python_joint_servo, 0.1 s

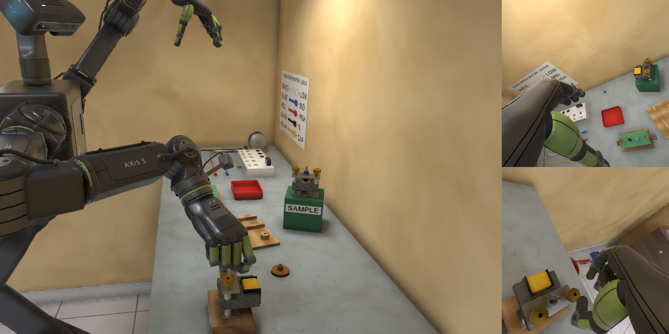R joints 54 91 -57 126 49 -92 96, 378 -476 133, 3 -5 -100, 50 -86 6, 16, tips 17 25 106, 17 69 107, 6 44 74, -10 41 64, -21 39 59. L joints 143 19 -89 80 102 -103 68, 423 56 515, 0 0 -100, -99 -14 0, 96, tips 15 12 123, 21 -106 124, 4 -106 125, -13 -107 122, -28 -104 102. Torso joints 426. Base. Camera 233 -1060 530, 28 91 -32, 96 -29 2
right.servo_j([0.948, 1.582, -0.995, 2.204, 0.847, -1.601, 1.673])
right.gripper.move(0.016)
right.move_thumb(0.017, 0.025, 0.106)
right.move_index(0.017, 0.069, 0.107)
right.move_middle(0.006, 0.044, 0.074)
right.move_ring(-0.010, 0.041, 0.064)
right.move_little(-0.021, 0.039, 0.059)
left.servo_j([2.502, 0.335, -1.561, 1.395, 1.784, -1.794, 1.190])
left.gripper.move(0.096)
left.move_thumb(0.015, 0.012, 0.123)
left.move_index(0.021, -0.106, 0.124)
left.move_middle(0.004, -0.106, 0.125)
left.move_ring(-0.013, -0.107, 0.122)
left.move_little(-0.028, -0.104, 0.102)
torso.move(0.426)
base.move(0.000, 0.000, 0.000)

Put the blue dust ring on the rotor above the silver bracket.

right.servo_j([0.960, 1.583, -0.978, 2.204, 0.865, -1.618, 1.656])
right.move_index(0.017, 0.068, 0.107)
right.move_ring(-0.010, 0.041, 0.065)
left.servo_j([2.502, 0.334, -1.561, 1.394, 1.784, -1.794, 1.190])
base.move(0.000, 0.000, 0.001)
